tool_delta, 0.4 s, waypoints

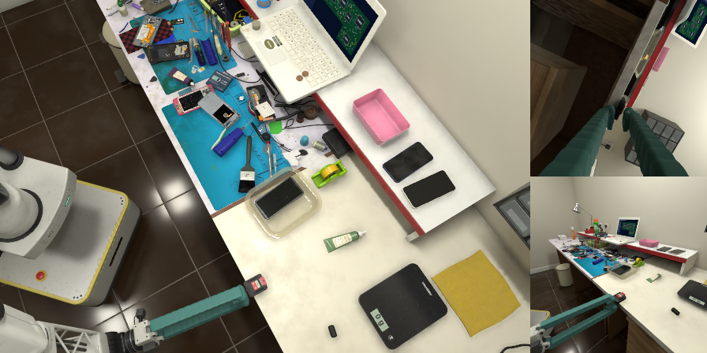R -62 1170 68, 93 -5 36, -15 -95 28, 18. Camera 1179, 1 93 36, 100 -1 0

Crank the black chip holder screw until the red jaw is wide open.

R501496499510500571500
